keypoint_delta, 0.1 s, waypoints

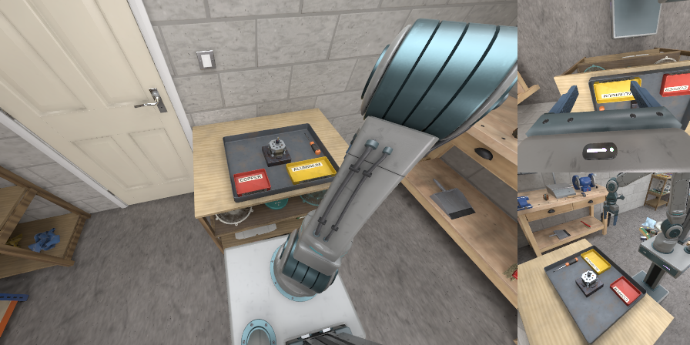R 372 460 431, 0 100 0, -98 0 -21, 98. Base. Camera 755, 0 79 61, 100 0 0

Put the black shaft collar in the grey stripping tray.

R450515550485500497514499503 B500500500
